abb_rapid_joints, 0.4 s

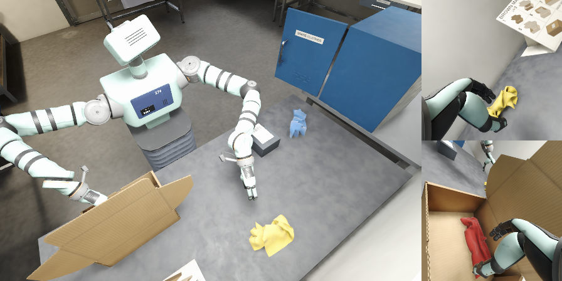R joints 46 113 -48 124 120 -40 2, 407 -353 173, 0 0 -100, 84 55 0, 59, tips 13 3 105, 18 75 105, 3 75 105. L joints 78 49 -65 86 67 -61 64, 652 118 149, 20 -6 -98, -94 28 -21, 40, tips 12 -13 104, 18 -65 105, 3 -66 106. Torso joints 256. Base. Camera 884 -138 925, -54 28 -79, 54 84 -7
T_ROB_R: MoveAbsJ [45.7,113.3,-48.3,124.4,119.6,-40.1,2.1], vmax, fine, tool0;
T_ROB_R: g_MoveTo 59.3;
T_ROB_R: Set_thumb [12.7,3.4,104.8];
T_ROB_R: Set_index [17.6,75.2,105.2];
T_ROB_R: Set_middle [3.3,75.4,105.3];
T_ROB_L: MoveAbsJ [78.2,48.6,-64.8,85.9,66.6,-61.5,64.0], vmax, fine, tool0;
T_ROB_L: g_MoveTo 39.8;
T_ROB_L: Set_thumb [12.3,-13.1,104.4];
T_ROB_L: Set_index [17.6,-65.2,105.4];
T_ROB_L: Set_middle [3.4,-65.7,105.5];
Set_torso [256.1];
Set_base [0.0,0.0,0.0];

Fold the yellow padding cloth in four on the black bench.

T_ROB_R: MoveAbsJ [50.1,121.3,-45.6,125.7,132.0,-43.0,-2.7], vmax, fine, tool0;
T_ROB_R: g_MoveTo 59.6;
T_ROB_R: Set_thumb [12.8,3.1,104.8];
T_ROB_R: Set_index [17.6,75.1,105.6];
T_ROB_R: Set_middle [3.3,75.5,105.3];
T_ROB_L: MoveAbsJ [76.9,49.6,-58.0,90.5,66.4,-68.0,65.0], vmax, fine, tool0;
T_ROB_L: g_MoveTo 39.5;
T_ROB_L: Set_thumb [12.4,-12.9,104.4];
T_ROB_L: Set_index [17.6,-65.0,105.4];
T_ROB_L: Set_middle [3.4,-64.9,105.5];
Set_torso [216.2];
Set_base [0.0,-0.2,0.0];
